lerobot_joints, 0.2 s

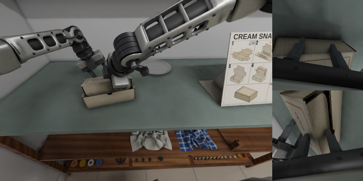R joints 126 20 -122 113 -104 44 5, 475 -1 107, 53 28 -80, -83 -3 -56, 39. L joints 97 10 -104 45 -59 74 32, 598 40 61, 2 -36 -93, 3 -93 36, 59. Torso joints 346. Base. Camera 121 -19 366, 72 -17 -67, -23 -97 0
{"right_j1.pos": 125.7, "right_j2.pos": 20.1, "right_j3.pos": -122.3, "right_j4.pos": 113.4, "right_j5.pos": -104.2, "right_j6.pos": 44.1, "right_j7.pos": 5.2, "right_grip.pos": 36, "left_j1.pos": 97.0, "left_j2.pos": 10.3, "left_j3.pos": -104.1, "left_j4.pos": 45.1, "left_j5.pos": -58.5, "left_j6.pos": 74.1, "left_j7.pos": 32.3, "left_grip.pos": 54, "t1.pos": 346.1, "forward.pos": 0.0, "left.pos": 0.0, "turn_left.pos": 0.0}

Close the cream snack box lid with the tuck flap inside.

{"right_j1.pos": 125.9, "right_j2.pos": 19.6, "right_j3.pos": -123.0, "right_j4.pos": 112.9, "right_j5.pos": -102.3, "right_j6.pos": 43.6, "right_j7.pos": 4.9, "right_grip.pos": 27, "left_j1.pos": 97.1, "left_j2.pos": 10.3, "left_j3.pos": -104.0, "left_j4.pos": 45.0, "left_j5.pos": -58.5, "left_j6.pos": 74.1, "left_j7.pos": 32.3, "left_grip.pos": 54, "t1.pos": 345.3, "forward.pos": -0.1, "left.pos": 0.1, "turn_left.pos": 0.0}
